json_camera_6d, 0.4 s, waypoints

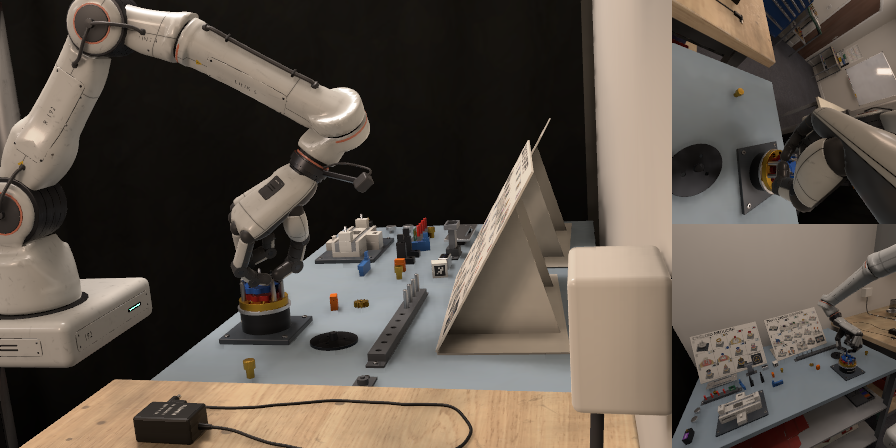R -108 96 1310, -1 86 51, -89 22 -39, 0, tips 25 54 155, 26 77 157, 9 64 90, -14 61 80, -32 59 73. Base. Camera 424, -9 -98 -19
{"arm": {"position": [-0.108, 0.096, 1.310], "rotation": [0.452, 0.464, -0.762, -0.892, 0.222, -0.394], "gripper": 0.000, "thumb": [0.025, 0.054, 0.155], "index": [0.026, 0.077, 0.157], "middle": [0.009, 0.064, 0.090], "ring": [-0.014, 0.061, 0.080], "little": [-0.032, 0.059, 0.073]}, "base": [0.000, 0.000, 0.000]}

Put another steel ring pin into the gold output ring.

{"arm": {"position": [-0.108, 0.096, 1.310], "rotation": [0.452, 0.464, -0.762, -0.892, 0.222, -0.394], "gripper": 0.003, "thumb": [0.025, 0.049, 0.155], "index": [0.025, 0.085, 0.157], "middle": [0.009, 0.063, 0.098], "ring": [-0.014, 0.061, 0.085], "little": [-0.031, 0.059, 0.077]}, "base": [0.000, 0.000, 0.000]}
